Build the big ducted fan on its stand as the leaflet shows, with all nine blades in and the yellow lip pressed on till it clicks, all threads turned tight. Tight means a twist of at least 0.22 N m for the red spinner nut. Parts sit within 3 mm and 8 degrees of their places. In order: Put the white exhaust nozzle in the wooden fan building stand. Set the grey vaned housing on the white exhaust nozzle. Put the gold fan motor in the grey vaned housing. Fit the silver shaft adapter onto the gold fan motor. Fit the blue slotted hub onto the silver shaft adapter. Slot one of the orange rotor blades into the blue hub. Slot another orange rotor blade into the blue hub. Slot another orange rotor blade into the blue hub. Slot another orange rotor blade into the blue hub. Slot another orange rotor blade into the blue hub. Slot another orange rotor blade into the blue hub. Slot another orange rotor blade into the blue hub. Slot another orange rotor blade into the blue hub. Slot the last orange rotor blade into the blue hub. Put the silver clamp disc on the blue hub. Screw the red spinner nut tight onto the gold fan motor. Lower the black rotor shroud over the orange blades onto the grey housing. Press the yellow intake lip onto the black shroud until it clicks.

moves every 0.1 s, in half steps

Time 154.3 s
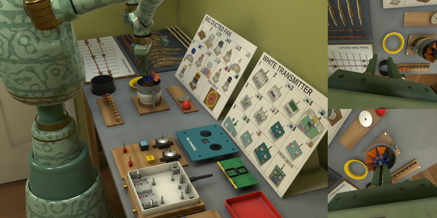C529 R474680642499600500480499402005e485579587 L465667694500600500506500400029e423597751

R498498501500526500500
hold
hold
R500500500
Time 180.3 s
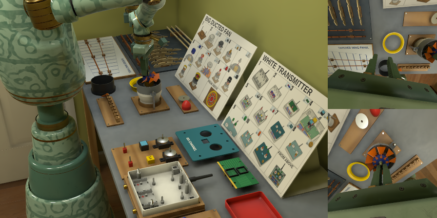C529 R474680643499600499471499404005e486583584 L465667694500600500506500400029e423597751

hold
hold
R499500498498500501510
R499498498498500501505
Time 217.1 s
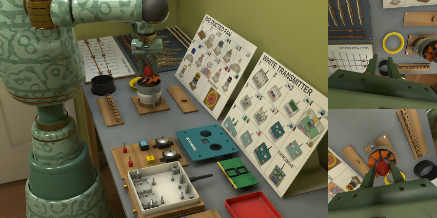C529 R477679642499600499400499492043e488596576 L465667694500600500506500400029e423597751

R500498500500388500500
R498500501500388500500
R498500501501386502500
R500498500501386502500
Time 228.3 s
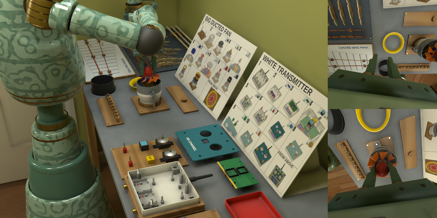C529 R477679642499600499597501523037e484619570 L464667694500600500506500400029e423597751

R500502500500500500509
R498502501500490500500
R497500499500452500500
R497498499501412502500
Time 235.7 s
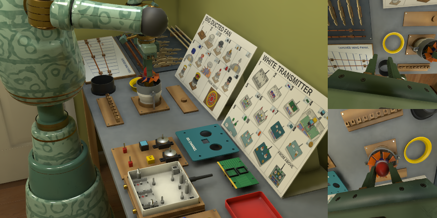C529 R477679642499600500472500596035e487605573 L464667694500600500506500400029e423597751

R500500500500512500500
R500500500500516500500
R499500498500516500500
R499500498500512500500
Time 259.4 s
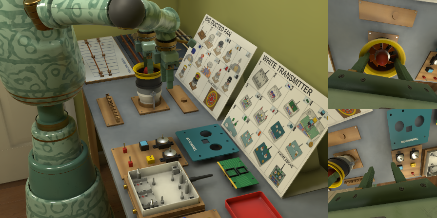C529 R496666591499600500532501405048e473583529 L478678642499600500521500402070e450605706

L498500501500500500490
L500502500500500500495
hold
hold
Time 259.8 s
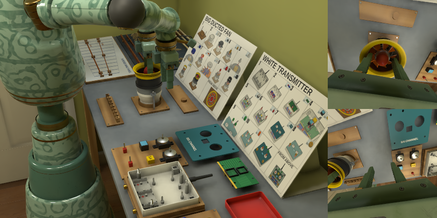C529 R496666591499600500532501405048e473583529 L478678642499600500522500402056e450605706

L497498499
L497494499
L498474501
L499452503
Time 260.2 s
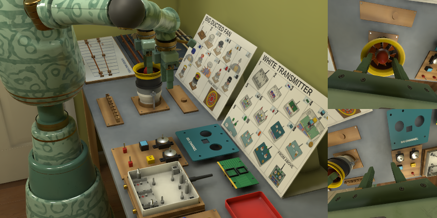C529 R496666591499600500532501405048e473583529 L478674642500600500522500402056e450604706

L497452512
L493464526500502500500
L486480554501504502500
L481490580501508502500
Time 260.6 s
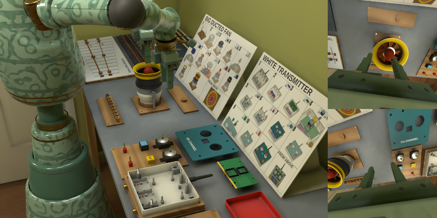C529 R496666591499600501532501405048e473583529 L476668650499600500519500402056e449598713

L476498598500510500500
L475500608500508500500
L472500611501508502500
L472500611501510502500
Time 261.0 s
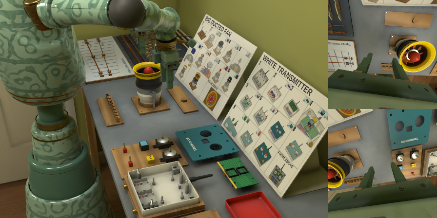C529 R496666591499600500532501405048e473583529 L470667673500600499513499401056e439597732

L474498611501510502500e433504586
L474498606503510501500e430508576
L478500584e443504557
L485502556500504500500
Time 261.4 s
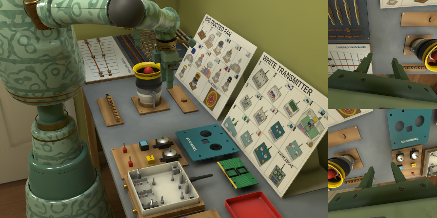C529 R496666592499600500532501405048e473583529 L465667692500600500507500400056e425598748

L493500526
hold
L500500500
hold
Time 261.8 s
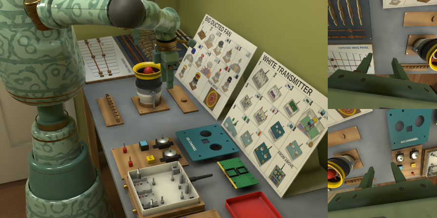C529 R496666591499600500532501405048e473583528 L465667694500600500506500400056e422598751

hold
hold
hold
hold
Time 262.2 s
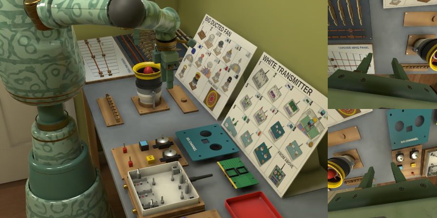C529 R496666591499600500532501405048e473583529 L465667694499600500506500400056e423598751

hold
hold
hold
hold
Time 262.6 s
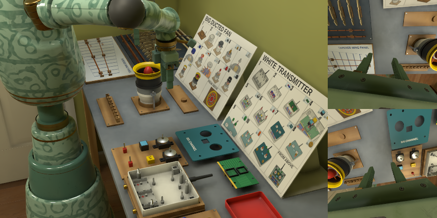C529 R496666591499600500532501405048e473583529 L465667694499600500506500400056e423598751

done
